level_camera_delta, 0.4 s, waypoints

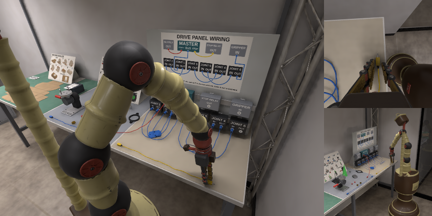R 192 707 487, 17 98 -9, -47 0 -88, 24. Base. Camera 736, -1 54 84, 100 3 0

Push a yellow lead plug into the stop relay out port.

R500505500500500500476 B500500500
